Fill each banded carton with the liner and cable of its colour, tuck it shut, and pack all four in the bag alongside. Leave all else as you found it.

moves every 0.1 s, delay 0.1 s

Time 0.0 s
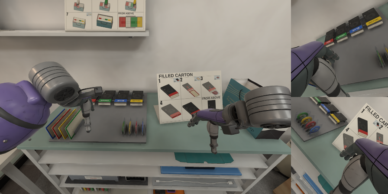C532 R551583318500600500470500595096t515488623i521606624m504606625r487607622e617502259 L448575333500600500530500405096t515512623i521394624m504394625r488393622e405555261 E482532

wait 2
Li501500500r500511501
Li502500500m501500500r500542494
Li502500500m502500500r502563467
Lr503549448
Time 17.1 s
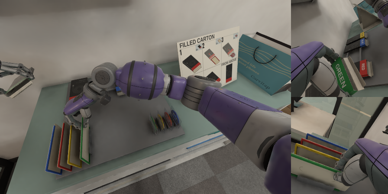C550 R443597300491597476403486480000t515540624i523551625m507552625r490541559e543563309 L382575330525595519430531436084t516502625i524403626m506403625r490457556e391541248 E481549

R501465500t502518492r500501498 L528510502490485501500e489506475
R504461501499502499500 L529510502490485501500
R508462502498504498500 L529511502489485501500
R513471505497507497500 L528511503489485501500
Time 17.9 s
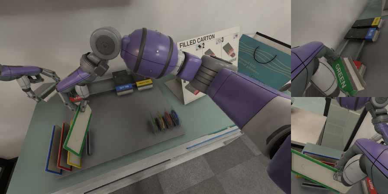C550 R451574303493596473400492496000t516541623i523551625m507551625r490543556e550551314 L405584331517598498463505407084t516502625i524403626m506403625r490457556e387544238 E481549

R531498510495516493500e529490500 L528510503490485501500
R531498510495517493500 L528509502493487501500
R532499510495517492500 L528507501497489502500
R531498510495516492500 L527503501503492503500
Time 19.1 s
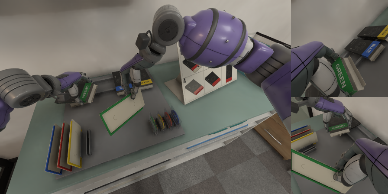C550 R492572314497589455426528561000t516541623i523551625m507551625r490543556e584542308 L440587332505597526490526404084t516502625i524403626m506403625r490457556e388550237 E481549

R522500509495517493500 L527497498519501505500
R517501509495516492500 L527497499518501505500
R512503509495516492500 L526498499518501505500e513525501
R508503509496516492500t501517493i499493497r500501500 L524499499516501504500
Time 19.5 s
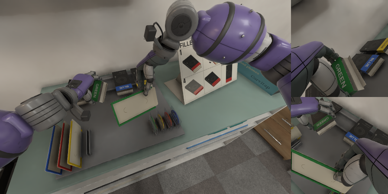C550 R502572318494586450447540575000t516541623i523551625m507551625r490543556e589538306 L452585332499586550486550414084t516502625i524403626m506403625r490457556e392560236 E481549

R506503508496516493500 L520499498513501504500
R505503508496516493500 L514499499510500503500
R506504508495517493500 L509499499507500502500
R506504508495516492500 L504499500
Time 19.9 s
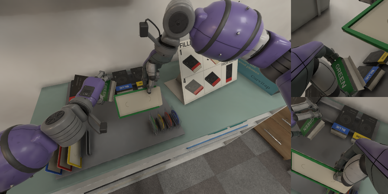C550 R505573322491584446471550582000t516541623i524552625m507551625r490544556e588537307 L460584332495575567482565426084t516502625i524403626m506403625r490457556e397569236 E481549

R506504508495516492500
R505503507496516493500
R506503507496516493500
R506504508496516493500
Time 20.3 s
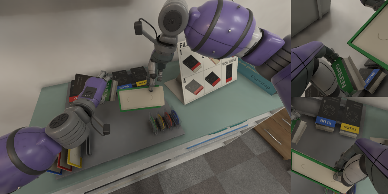C550 R507574325486581443497558582000t516541623i524552625m507551625r490544556e585537308 L461584332495573569481567428084t516502625i524403626m506403625r490457556e398570236 E481549

R505504508495516493500
R500503508496514494500
R495503507497511495500
R491503506498507496500
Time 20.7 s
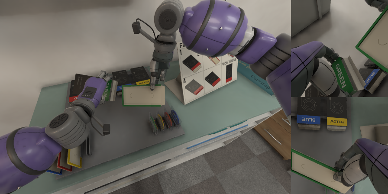C550 R509576328480578441521562575000t516541623i524552625m507551625r490544556e582537310 L461584332495573569481567428084t516502625i524403626m506403625r490457556e398570236 E481549

R489502505499504497500
R489501504500502499500e488497505
R492501502e493497503
R496500501
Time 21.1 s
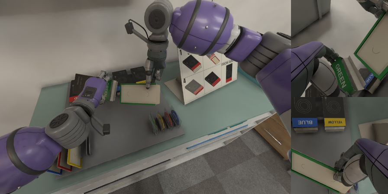C550 R504577330479578441529563572000t516541623i524552625m507551625r490544556e576536312 L461584332495573568481567428084t516502625i524403626m506403625r490457556e398570236 E481549

hold
hold
hold
R499501501500498503500
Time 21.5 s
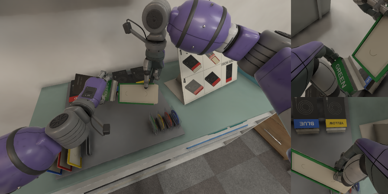C550 R503576331479578441529563572000t516541623i524552625m507551625r490544556e576536313 L461584332495573569481567428084t516502625i524403626m506403625r490457556e398570236 E481549

R497502502500496507500
R495502503500495508500
R492502504500495507500
R490502504500497505500
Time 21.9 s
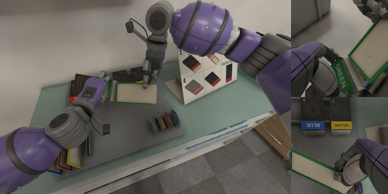C550 R501577332475576440519565574000t516541623i524552625m507551625r490544556e577537312 L461584332495573569481567428084t516502625i524403626m506403625r490457556e398570236 E481549

R489501503
R491499503
R494498503
R498498503
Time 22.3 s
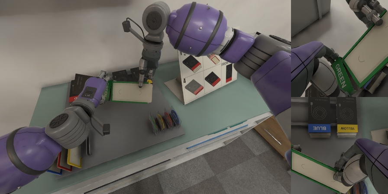C550 R497577333474575439516565574000t516541623i524552625m507551625r490544556e575538313 L461584332495573568481567428084t516502625i524403626m506403625r490457556e398570236 E481549

R500499501501502502500
R501501498501503503500
R501503496501504504500
R500504495501505504500
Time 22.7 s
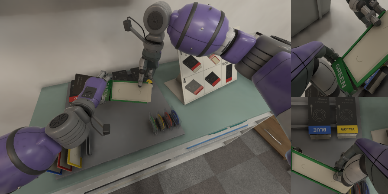C550 R497577333470575441516565574000t516541623i524552625m507551625r490544556e575538313 L461584332495573569481567428084t516502625i524403626m506403625r490457556e398570236 E481549

R500505494500505504500
R499504495500504504500
R498504496501504503500
R495503498501503502500
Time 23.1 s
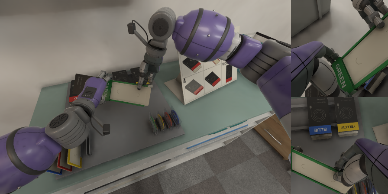C550 R496579331462574444517565574000t516541623i524552625m507551624r490544556e579540311 L461584332495573569481567428084t516502625i524403626m506403625r490457556e398570236 E481549

R491502501
R486500503
R482500505
R478500506500499500500
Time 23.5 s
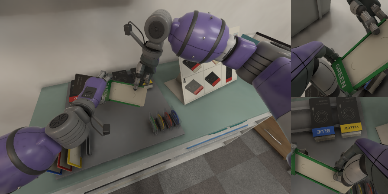C550 R492580332460573445518565574000t516541623i524552625m507551625r490544556e577541311 L461584332495573568481567428084t516502625i524403626m506403625r490457556e398570236 E481549

R476501507
R475501507
R476500506500500499500e476497506
R480500505e479495505
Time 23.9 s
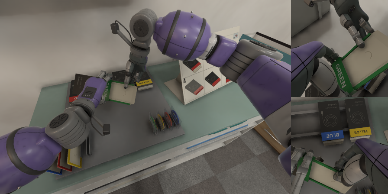C550 R482580335461573444517565574000t516541623i524552625m507551625r490544556e567542314 L461584332495573568481567428084t516502625i524403626m506403625r490457556e398570236 E481549

R485500504
hold
R498500500
hold
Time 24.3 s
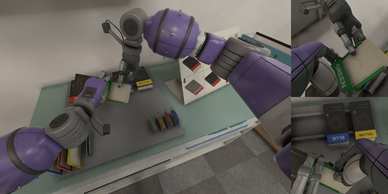C550 R477580336462574444518565574000t516541623i524552625m507551624r490544556e561540316 L461584332495573568481567428084t515502625i524403626m506403625r490457556e398570236 E481549

hold
Rt500513495i499495498m499492496 L500500500
Rt500504499i500498500m499497499
Rt500499500i500501500m500501500
Rt500499500m500501500
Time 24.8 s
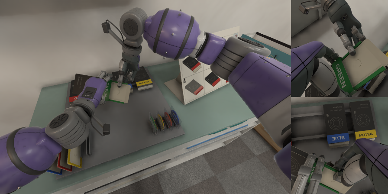C550 R477580336461574444518565574000t516539624i524552625m507551625r490544556e561540316 L461584332495573568481567428084t515502625i524403626m506403625r490457556e398570236 E481549

Rt500499499i500502499m500502499
Rt500498500i500503500m500502500
Rt500494500i500507500m500507500r500499501
Rt499493501i500508501m500508501r500498505
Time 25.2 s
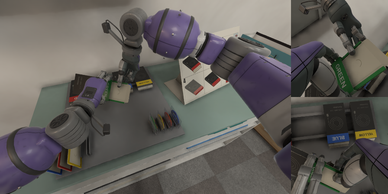C550 R477580336461574444518565574002t516537624i524555625m507554625r490544556e561540316 L461584332495573569481567428084t516502625i524403626m506403625r490457556e398570236 E481549

Rt499496500m500507500r500499505
Rr500499505
R501500500t500499500m499501500r500499505
R507500499
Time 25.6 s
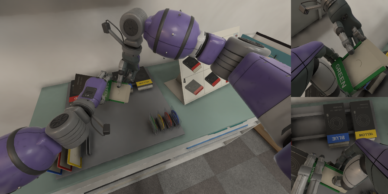C550 R477580336461574444518565574015t515532624i524562626m507562625r490541562e561540316 L461584332495573569481567428084t516502625i524403626m506403625r490457556e398570236 E481549

R515500496r500499503
R524500494
R531500492
R530502494498500500500
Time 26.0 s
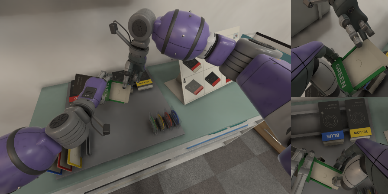C550 R484580334461574445518565574016t515531624i524562626m506562625r490540566e566541315 L461584332495573569481567428084t516502625i524403626m506403625r490457556e398570236 E481549

R525505497495499500500
R515509502492499500500
R504511507490499501500
R494508508492499501500
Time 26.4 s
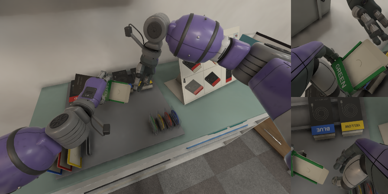C550 R493582333461569439517571569016t515531624i524562626m506562625r490540566e575542312 L461584332495573569481567428084t516502625i524403626m506403625r490457556e398570236 E481549

R487504507496500500500
R481501505
R477500505
R475499505500500500500
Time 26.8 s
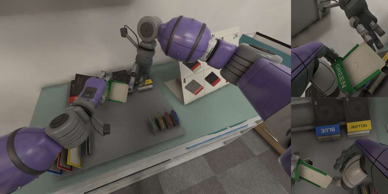C550 R487584336461565435517575564016t515531624i524562626m506562625r490540566e568544314 L461584332495573568481567428084t516502625i524403626m506403625r490457556e398570236 E481549

R475498505
R478499504e479495504
R483500503
R489500503
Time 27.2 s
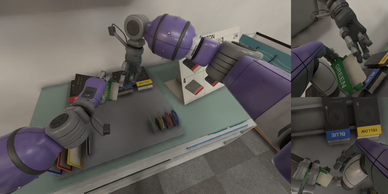C550 R477584338462565434517575564016t515531624i524562626m506562625r490540566e558543316 L461584332495573569481567428084t516502625i524403626m506403625r490457556e398570236 E481549

R493499502
hold
hold
hold
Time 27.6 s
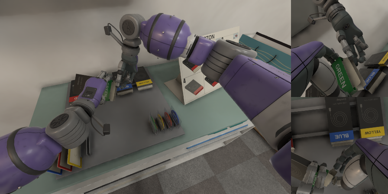C550 R475583339461565435517575564016t515531624i524562626m506562625r490540566e555542316 L461584332495573568481567428084t516502625i524403626m506403625r490457556e398570236 E481549

R506501499t500499500i500501500m500501500
R513501497
R520500494501498501500m500501500
R524499492501496502500
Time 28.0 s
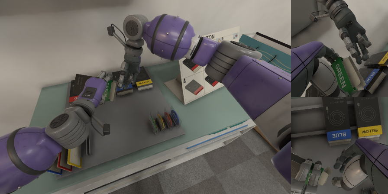C550 R478584338461565435516575565017t515530624i524563626m506563625r490540566e557543316 L461584332495573568481567428084t516502625i524403626m506403625r490457556e398570236 E481549

R524500492502492503500
R521501492503489504500
R514500493504486505500
R508500494505484506500
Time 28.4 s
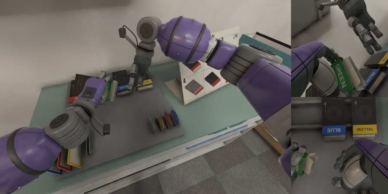C550 R488584334466566433504572569018t515530624i524563626m506563625r490540566e568544314 L461584332495573569481567428084t516502625i524403626m506403625r490457556e398570236 E481549

R506500494505483507500
R505500494505483507500
R506501493506483507500
R506501493506483507500
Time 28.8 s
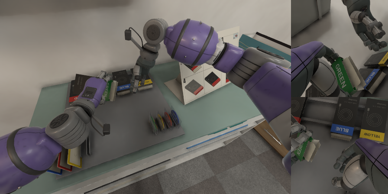C550 R491584332477569431480566573018t515530624i524563626m506563625r490540566e573545312 L461584332495573569481567428084t516502625i524403626m506403625r490457556e398570236 E481549

R505500493505482507500e509500497
R505500494505483507500
R505500494505483507500
R506500493506483507500
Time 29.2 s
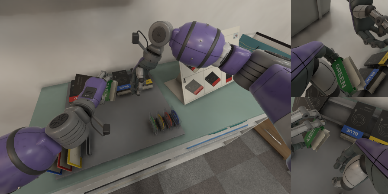C550 R493584329487573433455556569018t515530624i524563626m506563625r490540566e577546310 L461584332495573568481567428084t516502625i524403626m506403625r490457556e398570236 E481549

R506500493506483507500
R506500493505483507500
R506500493505483506500
R505500493505483507500
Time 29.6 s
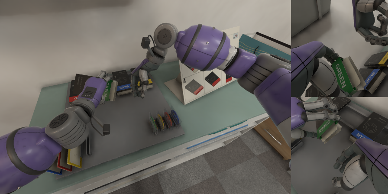C550 R496584326496577437433545559018t515530624i524563626m506563625r490540566e581548308 L461584332495573569481567428084t516502625i524403626m506403625r490457556e398570236 E481549

R505500493505483507500
R506501493505483507500
R506500493506484507500
R506500493506483507500
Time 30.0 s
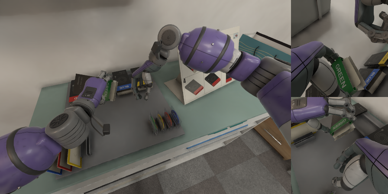C550 R499584323503582443416533543018t515530624i524563626m506563625r490540566e583549307 L461584332495573569481567428084t516502625i524403626m506403625r490457556e398570236 E481549

R506500492505483507500
R506500493505483506500
R506500493505483507500
R506500493505483507500e506499497
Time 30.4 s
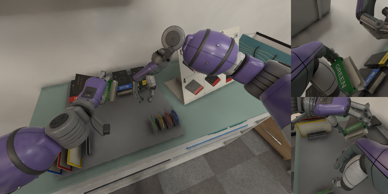C550 R502584320508588453404519520018t515530624i524563626m506563625r490540566e586551305 L461584332495573569481567428084t516502625i524403626m506403625r490457556e398570236 E481549

R506500492505483507500
R507500492506483506500
R507500493506483506500
R506501493505483507500
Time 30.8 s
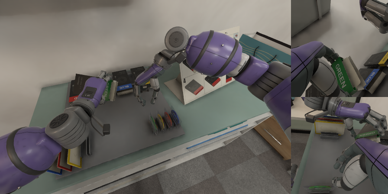C550 R505585317510592462401510499018t515530624i524563626m506563625r490540566e587551304 L461584332495573569481567428084t516502625i524403626m506403625r490457556e398570236 E481549

R506503493505484507500
R506506493504486506500
R505510495503489504500
R503513497503492503500
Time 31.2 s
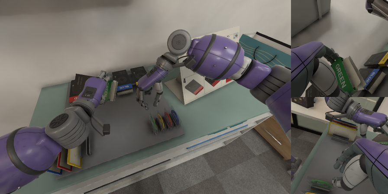C550 R507587315508595471403501478018t515530624i524563626m506563625r490540566e589552302 L461584332495573569481567428084t516502625i524403626m506403625r490457556e398570236 E481549

R501514498502495501500
R501512499
hold
R500502500
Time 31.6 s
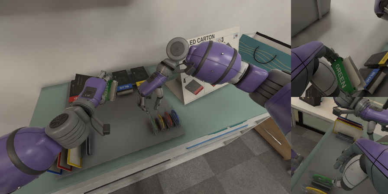C550 R508592314508596474404501472018t515530624i524563626m506563625r490540566e589554301 L461584332495573568481567428084t516502625i524403626m506403625r490457556e398570236 E481549

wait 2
R500505500
R500509500500500501500
R500514500
R500517500
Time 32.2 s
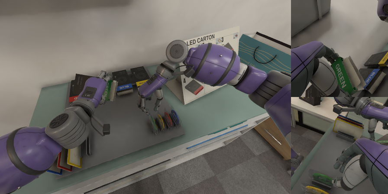C550 R507594314508596473404500472018t515530624i524563626m506563625r490540566e589555301 L461584332495573569481567428084t516502625i524403626m506403625r490457556e398570236 E481549

R500517499
R500514499
R500511500
R500508500
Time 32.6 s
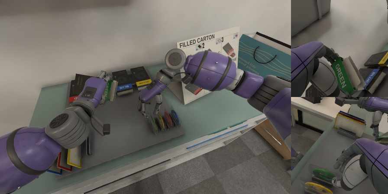C550 R507601314508596474404500472018t515530624i524563626m506563625r490540566e589558299 L461584332495573568481567428084t516502625i524403626m506403625r490457556e398570236 E481549

hold
hold
Rt500502500i500496500m500498500
Rt500504500i500494500m500496500
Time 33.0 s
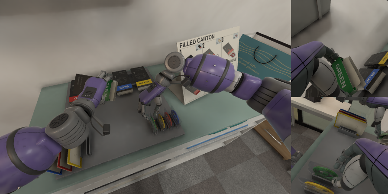C550 R507602314508596474404500472018t515530624i524563626m506563625r490540566e589559299 L461584332495573569481567428084t516502625i524403626m506403625r490457556e398570236 E481549

Rt500504500i499494500m500496500
Rt500504500i499494499m500495500
Rt500504500i500494500m500495500
Rt500499500i500497500m500495500
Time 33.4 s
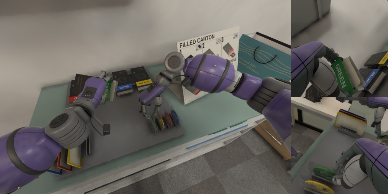C550 R507602314508596474404500472008t515534624i524556626m506558625r490540566e589559299 L461584332495573569481567428084t516502625i524403626m506403625r490457556e398570236 E481549

Rt500501500m501500500
Rt501510497i499496498m500498498r500500499
Rt502519494i498493497m499495497r500500497
Rt502523491i497490495m499491495
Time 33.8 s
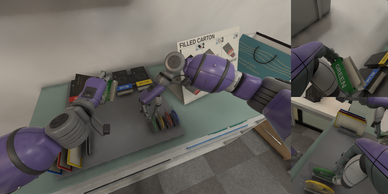C550 R507602314508596474404500472006t515534625i524554626m507556625r490540566e589559299 L461584332495573568481567428084t516502625i524403626m506403625r490457556e398570236 E481549

Rt502521492i497489495r500500497
Ri498488495m500490495r500500497
hold
Rr500500497
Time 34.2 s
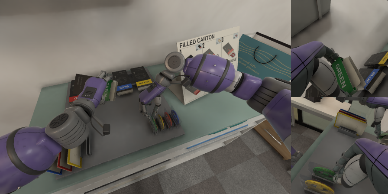C550 R507602314508596474404500472004t515537624i523555625m507556625r490540562e589559299 L461584332495573569481567428084t516502625i524403626m506403625r490457556e398570236 E481549

hold
Ri497489496m498491496r500501497 Lt500491501i500506501m499504501
R500499500 Lt500484501i500510501m499508501r500500501
R500497500t502519493r500501498 Lt500482501i499511501
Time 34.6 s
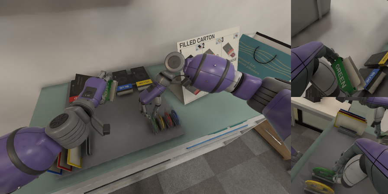C550 R507602314508596474404500472004t515536624i524554625m507556625r490541558e589559299 L461584332495573569481567428084t516502625i524403626m506403625r490457556e398570236 E481549

R500490501 Lt500481501m500508500
R500483501t503518493m500492496r500501499 Lr500499499
R500473500i497490496r500502499e501487505 Li500510501
R500466500499501499500e502484506
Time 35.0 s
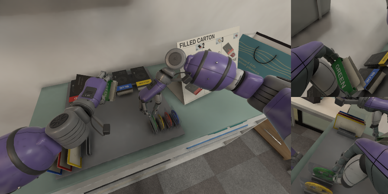C550 R507598314508596474404500472004t515536624i524554626m506555625r490542556e589557300 L461584332495573569481567428082t515501625i524404626m506404626r490457556e398570236 E481549

R500465501499503498500
R499471501498506497500
R498479503497510495500
R498487504496514494500
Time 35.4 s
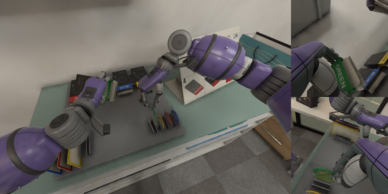C550 R507585315509596472403502476004t515536624i523555626m507555625r490543556e590551302 L461584332495573568481567428082t515501625i524405626m506404626r490456556e398570236 E481549

R498494504496516493500
R498497505496517493500
R497499505496517493500
R497499505496517492500
